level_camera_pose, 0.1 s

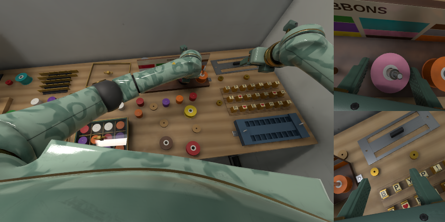R 341 392 398, 7 82 56, 99 0 -13, 65. L 86 519 443, 3 87 50, 100 -1 -5, 65. Base. Camera 568, 0 90 43, 100 0 0
R585598349507582556599500487065 L521630361503587550600499495065 B500500500

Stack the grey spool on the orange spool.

L522629361
